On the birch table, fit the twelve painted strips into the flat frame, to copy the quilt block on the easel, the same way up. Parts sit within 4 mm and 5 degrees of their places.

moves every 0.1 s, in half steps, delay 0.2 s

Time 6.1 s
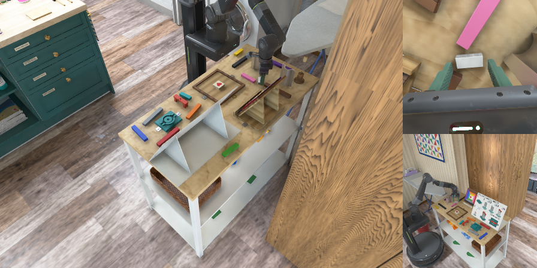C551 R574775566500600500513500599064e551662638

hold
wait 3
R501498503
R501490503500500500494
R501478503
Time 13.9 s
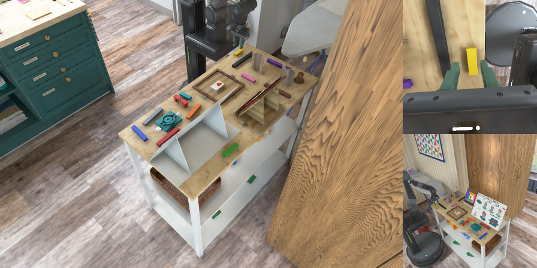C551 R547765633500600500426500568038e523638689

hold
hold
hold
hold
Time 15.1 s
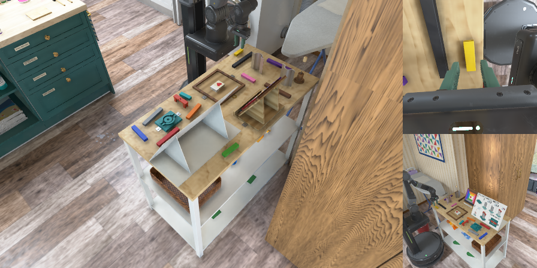C551 R548766633500600500426500568038e524638689

R499526502
R500532500
R500532500
R499528502
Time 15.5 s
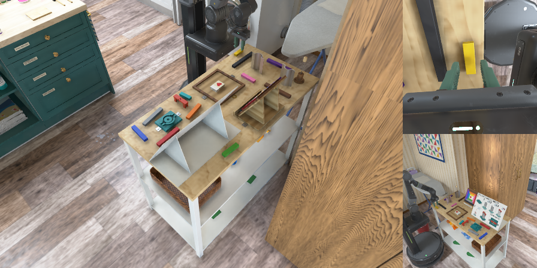C551 R548771633500600500426500568038e527639685

R499518502
R500508500
hold
hold
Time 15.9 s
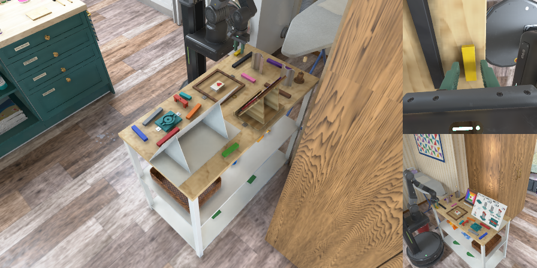C551 R548776633500600500426500568038e530639681

R500500500500500500478
hold
hold
hold
hold
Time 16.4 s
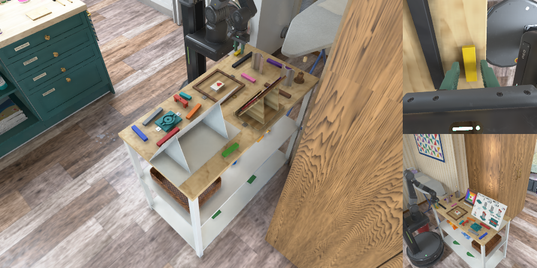C551 R548776633500600500426500568021e531640681

hold
R499496502500500500494
R499486502
R498474499
R496458491
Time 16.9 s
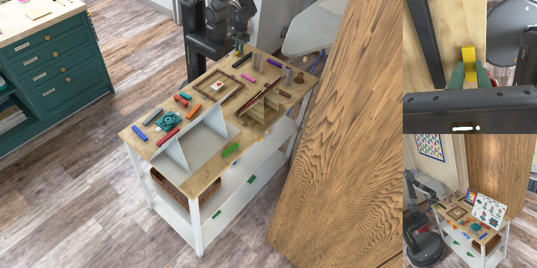C551 R548774633500600500426500568021e530639682

R493450477
R483456449
R474468425
R468484409
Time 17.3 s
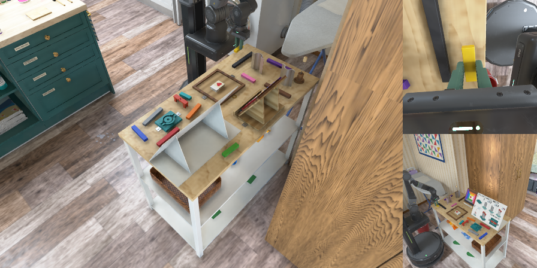C551 R545764625501600500426500568021e525638686

R466496400
R467500399
R467500399499502502500
R464500399
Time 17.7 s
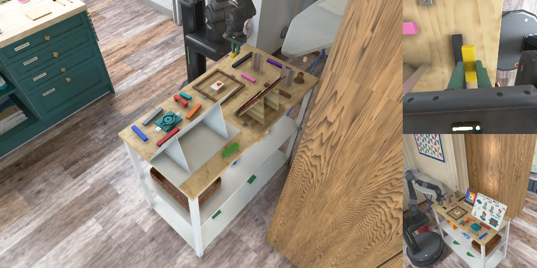C551 R539763606500600501426500568021e528641672

R464500399
R466500400
R466500400
R466500400
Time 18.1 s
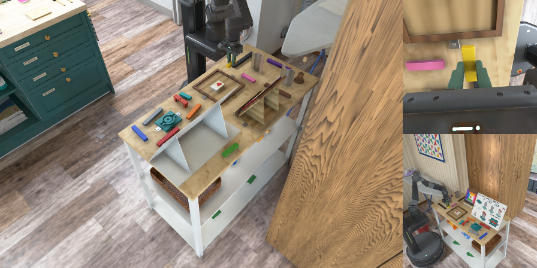C551 R530763581500600501427499568021e528646656

R468500401497502501500
R470500410
R473502419
R478510434
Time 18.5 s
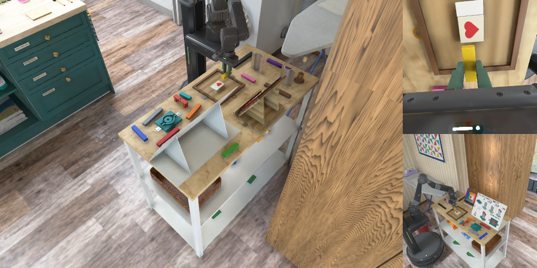C551 R523763559500600500428500569021e527655640

R482516450
R489520469
R494520487500502500500
R498512496
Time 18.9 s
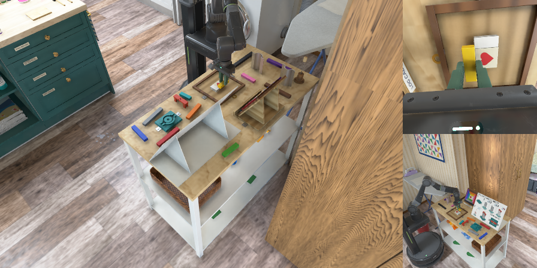C551 R520767550500600500428500569021e526662630

hold
hold
hold
hold
hold
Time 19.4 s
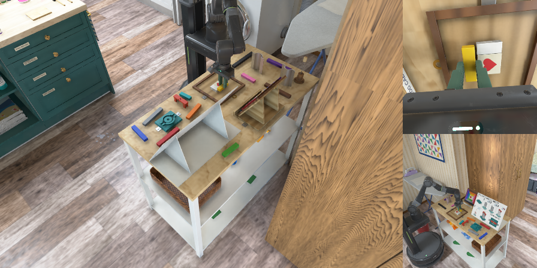C551 R520768549500600500428500570021e526663629

R500496504
hold
hold
R501498503
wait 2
R500504504
R501510506
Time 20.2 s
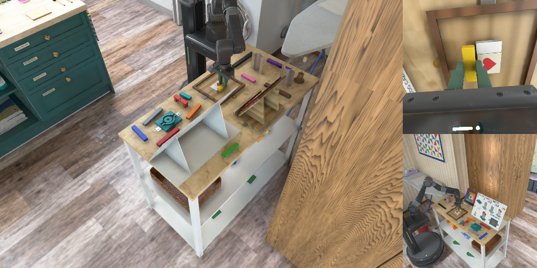C551 R520768549500600500428500570021e526663629

R500512504
R500512504
R497512505
R497508505
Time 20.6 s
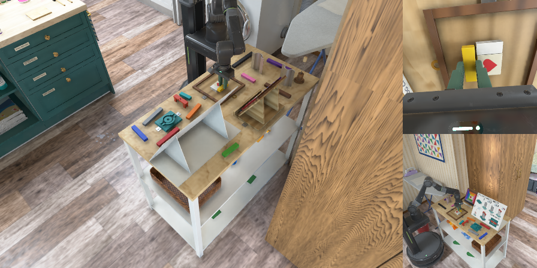C551 R520771550500600500428500570021e526663628

R497504505
R500502504
hold
R501500503
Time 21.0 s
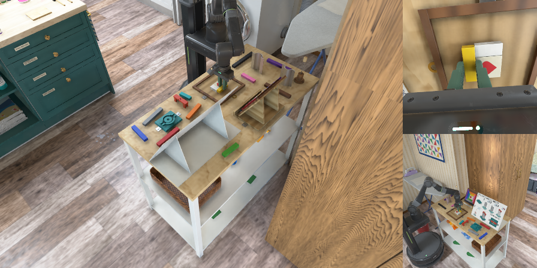C551 R519773550500600500428500570021e526664628

hold
hold
R499498502498500499517
hold
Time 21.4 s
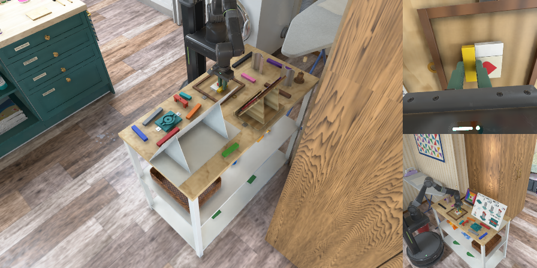C551 R519773550500600500428500570021e526664628

hold
hold
hold
hold
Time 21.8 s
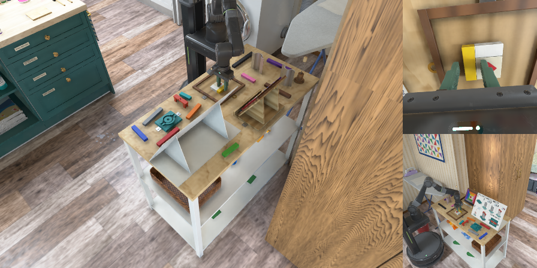C551 R519773550500600500428500570038e526664628

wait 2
R499486502500500500540
R494474501500500500540
R481468500500498500540
R463468495500496500540
R442474491500496500529
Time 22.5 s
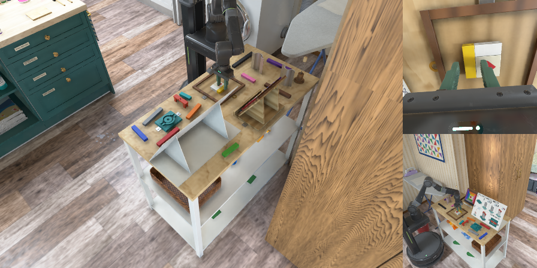C551 R518770550500600500428500570046e524662629

R426482486500496500500
R415488484500494500500
R407492482499494502500
R404494484499496502500
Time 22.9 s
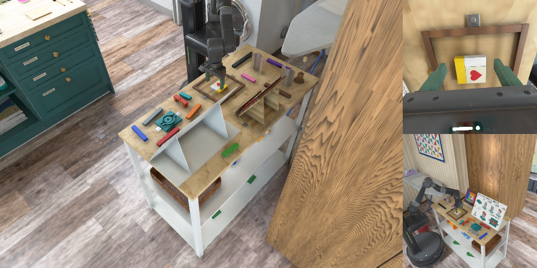C551 R504765547500600500426500567086e517663627

R408496484500494500500
R417494485500494500500
R426498486499496502500
R438500489499496502500
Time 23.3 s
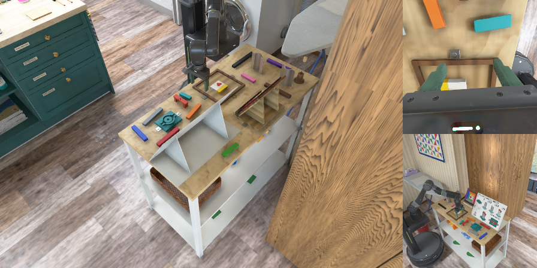C551 R484764543500600500423500564086e508668623

R450504492500494500500
R467508496
R479512499500498500500
R490508501
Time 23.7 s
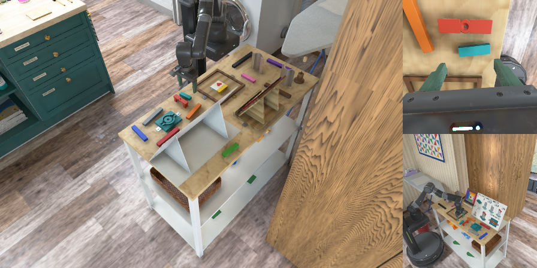C551 R471765540500600500421500561086e502671620

hold
hold
R502510501
R502524501
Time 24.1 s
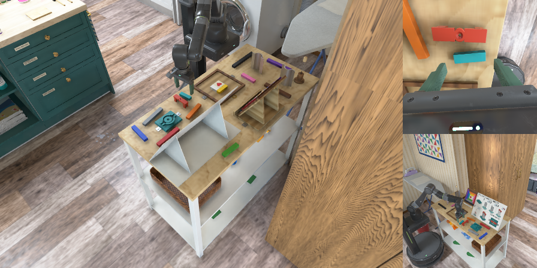C551 R469766540500600500420500560086e501672620

R502532501
R501532503
R501526503
R501516503
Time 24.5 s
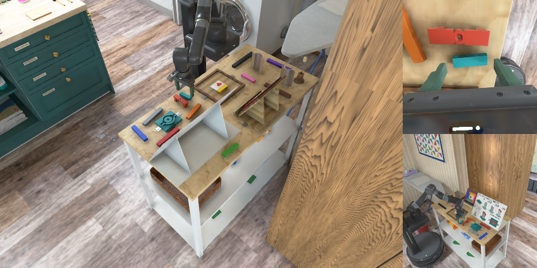C551 R469774540500600500420500560086e501675617

R501508503
hold
hold
hold
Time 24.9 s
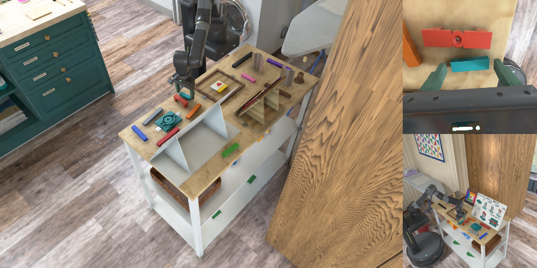C551 R469775540500600500420500560086e501675617

R501498503499500502478
hold
hold
hold
hold
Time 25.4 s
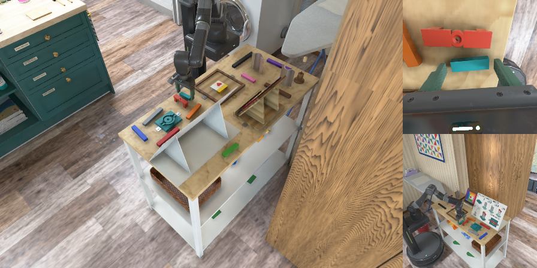C551 R469775540500600500420500560084e501675617

hold
R502492501
R502480501500500500494
R504466505
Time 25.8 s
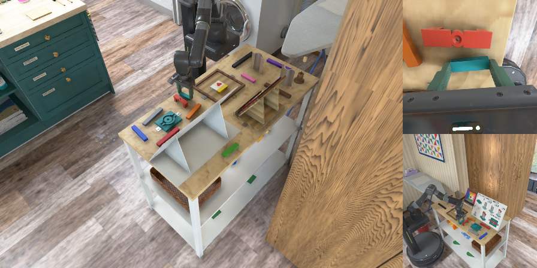C551 R470774540500600500420500560069e501675617

R510454506
R529452514
R553460524500502500500
R573472534500504500500
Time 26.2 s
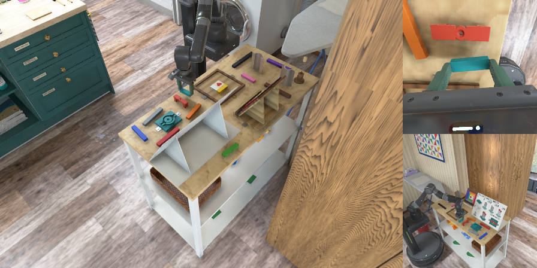C551 R474765542500600500420500560069e503671621

R586484540501506498500
R592494542501506498500
R592498542500504500500
R592498542500504500500
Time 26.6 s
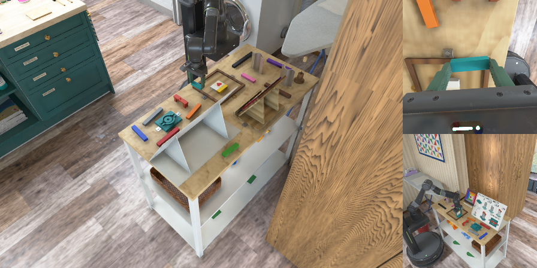C551 R491763549500600500423500563069e512662629

R592498542500506500500
R586500540501506498500
R577502535501504498500
R566508530500504500500
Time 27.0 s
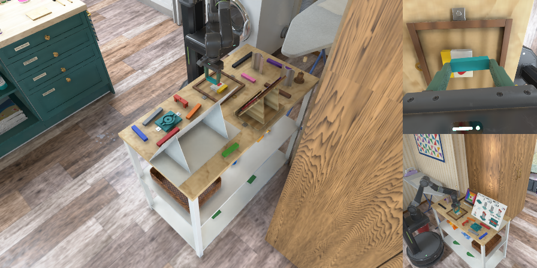C551 R513763558500600500425500567069e521656636

R553514524498506499500
R536518518
R519520512500502500500
R510514506500502500500
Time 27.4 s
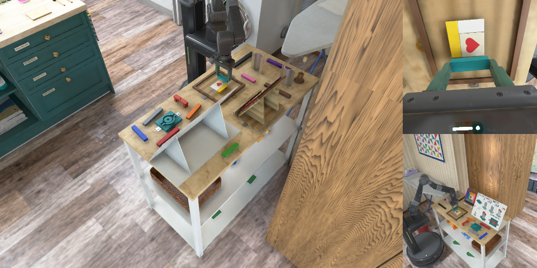C551 R523767563500600500428500569069e526655639

R504506505
hold
hold
hold
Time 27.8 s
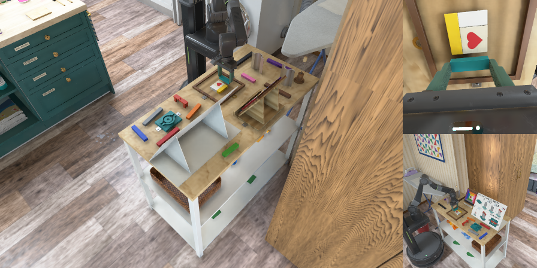C551 R524768563500600500428500570069e527655639

R499502502
R499508502
R499512502
R497512501
R497510501
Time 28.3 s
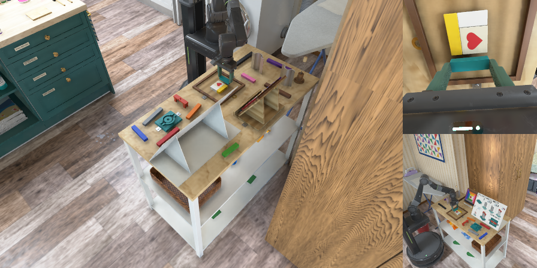C551 R524770563500600500428500569069e527656638

R498510499
R498506499
R497502501
hold
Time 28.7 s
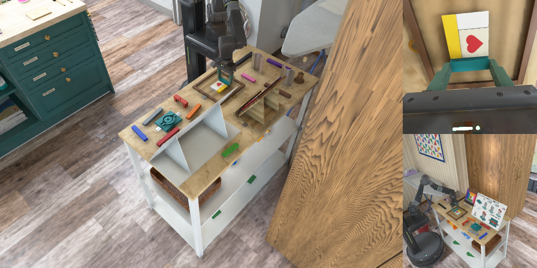C551 R523772562500600500428500569069e527657636

hold
hold
R499498502500500500513
hold
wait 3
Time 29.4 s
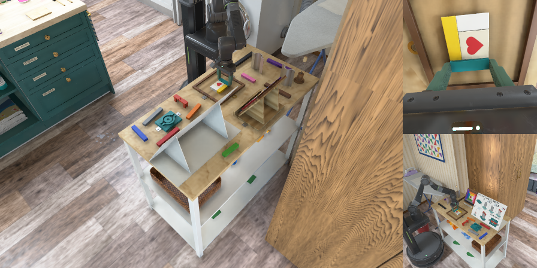C551 R523773562500600500428500570069e527657636

hold
R501496503
R501490503
R501484503
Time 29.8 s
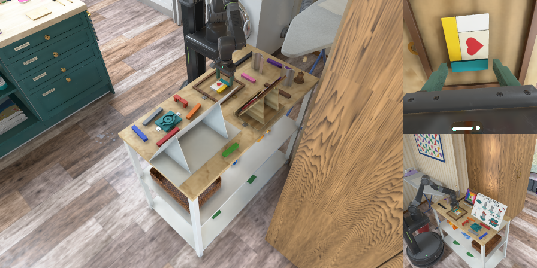C551 R523773562500600500428500570082e527657636

R501482503
R501484503
hold
hold
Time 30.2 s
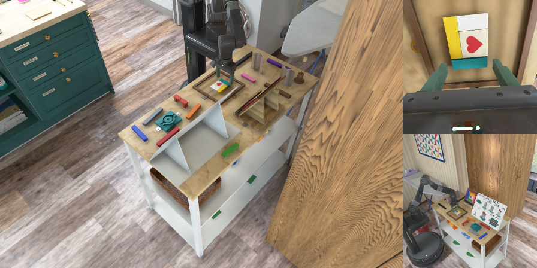C551 R523769562500600500428500569082e527656637

hold
R503490507500498500460
R505480515500496500460
R513478532500494500460
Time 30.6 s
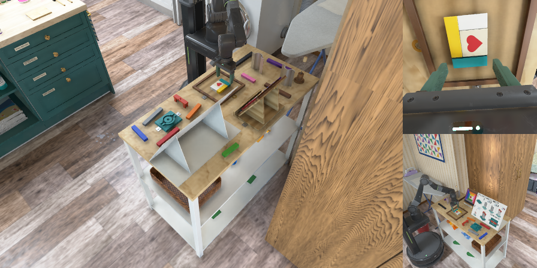C551 R523769563500600500428500569082e527656638

R522482552500492500500
R530486569500490500500
R536490582500488500478
R538492590500488500500
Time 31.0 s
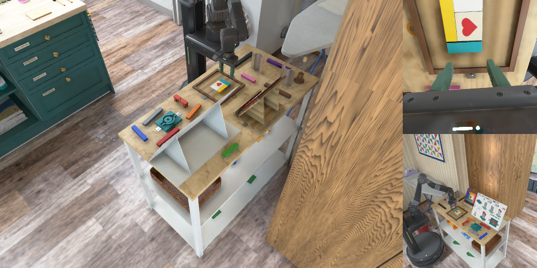C551 R528765575500600500423500564042e528651647

R539492596500490500500
R540492597500490500500
R542492598501490498500
R542492598501490498500
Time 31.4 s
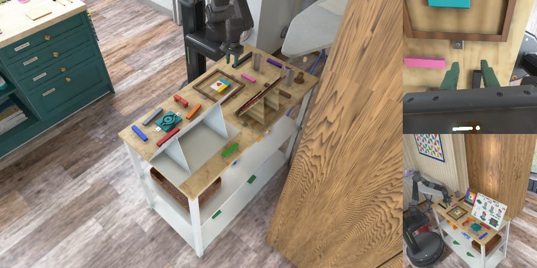C551 R536763593499600499418500558039e529644663

R543492596500490500500
R542494595500490500500
R540494597503488499500
R540492597503488499500
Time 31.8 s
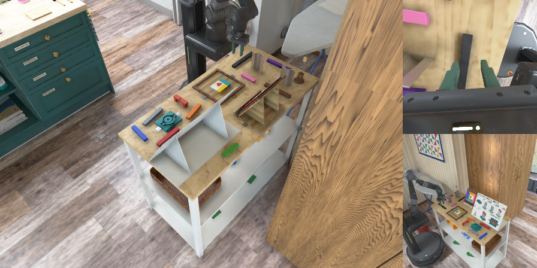C551 R547762617500600499414500550039e527639679

R543492596501490498500
R543494596501490498500
R542494595501490498500
R543492593501490498500
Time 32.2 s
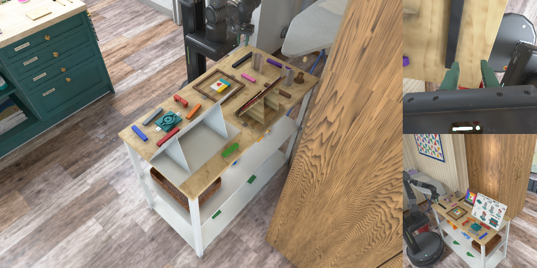C551 R555761636500600499410500544039e521637693

R543492593503490499500
R540494587503490499500
R534496576503488499500
R530494564501488498500
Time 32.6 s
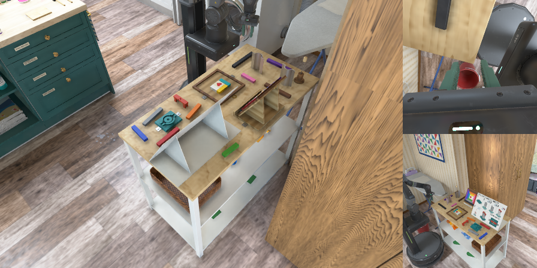C551 R564759658500600499407500536039e513637700

R525496554501490498500
R518496540502494501500
R513498527502496501500
R510498514
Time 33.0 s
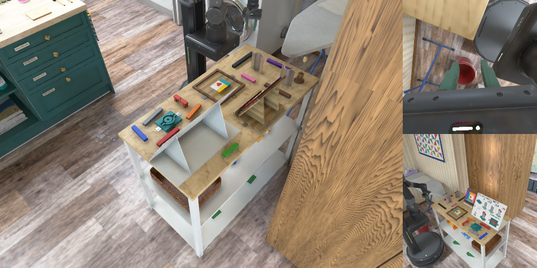C551 R568759668499600499405500530039e509637700

hold
hold
hold
R500500500
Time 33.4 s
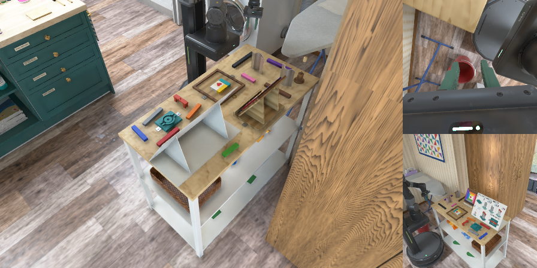C551 R570758669500600500404500529039e509637700

hold
R499502497
hold
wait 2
B500499500
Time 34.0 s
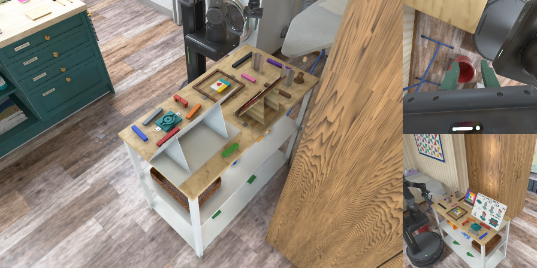C551 R570759669500600500404500529039e509637700

B500496500
B499492500
B499487501
B498483501
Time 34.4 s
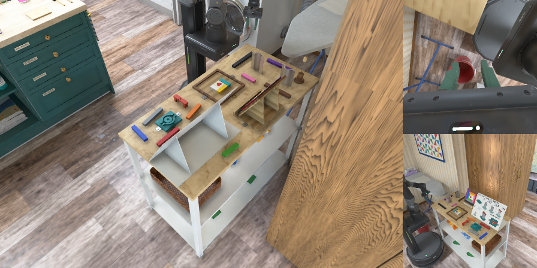C551 R568759668500600500404500529039e508637698

B498479501
B498475501
B498471502
B497467502
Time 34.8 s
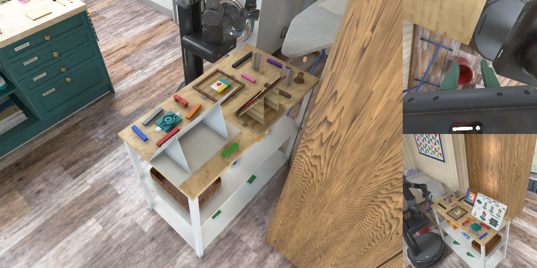C551 R561759661500600500404500529039e501637692

B496463502
B496459502
B496456502
B496453502
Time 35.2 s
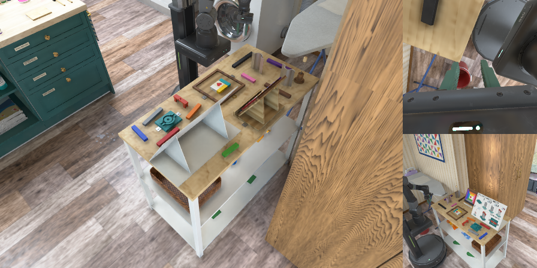C551 R548759650500600500404500528039e489637682

B496449503
B495446503
B495443503
R500500500 B495441503
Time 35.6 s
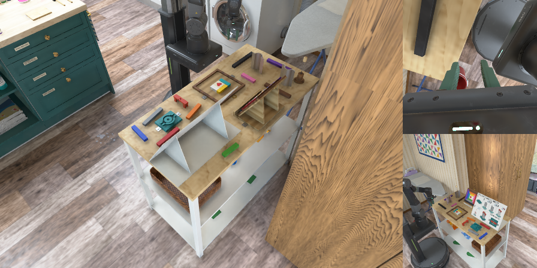C551 R534759637500600500404500527039e473637666

B495438503
B494436503
B494434504
B494432504
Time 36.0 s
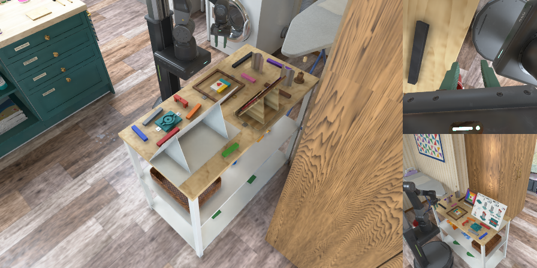C551 R512759617500600500404500526039e453637648

B494430504
B494429503
B494428503
B493427504
